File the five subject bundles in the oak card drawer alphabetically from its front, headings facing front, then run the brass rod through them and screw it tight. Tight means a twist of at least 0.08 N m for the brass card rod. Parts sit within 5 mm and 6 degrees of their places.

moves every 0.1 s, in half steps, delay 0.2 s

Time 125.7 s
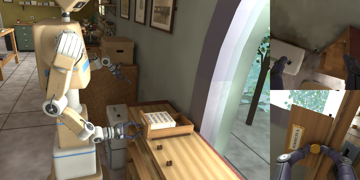C523 R514660479596500530507597476019t500483646i500518646e412613453 L486642615562577518555475420126t500574646i500426647e392616578

R500498494506500502500
hold
hold
Rt500512496i500483494
Rt500504498i500494498
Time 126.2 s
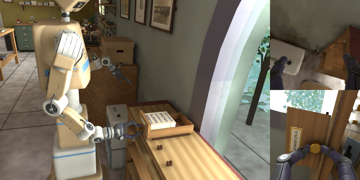C523 R514660480596500529504599486019t500483646i500518646e412613454 L486643615562577518555475420126t500574646i500426647e392616578

Rt500499500i500501500
Rt500497500i500503500
Rt500495500i500505500
R498498496t500491500i500508500
Ri500506500
Rt500496500i500503500
hold
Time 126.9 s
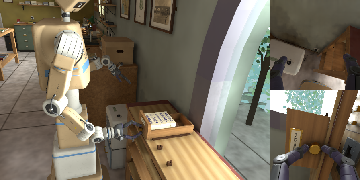C523 R514660479596500529504599486036t500474646i500525647e412613454 L486642615562577518555475420126t500574646i500426647e392616578

Re498500488
hold
R496498498e496500484
R488498496
R474496492
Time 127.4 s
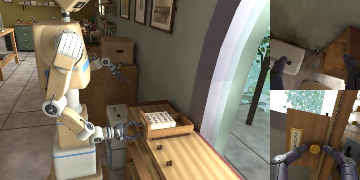C523 R514660479596500529504599486037t500473646i500526647e411613451 L486642615562577518555475420126t500574646i500426647e392616578

R456490487
R446478483
R446460483e438470485
R450444483e436466475
R452436485e436460473
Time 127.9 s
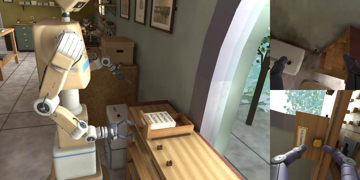C523 R503656476596501529504599485037t500473646i500526647e400608449 L486642615562577518555475420126t500574646i500426647e392617578

R458440487e446462477
R470454492
R482472494
R492486498
hold
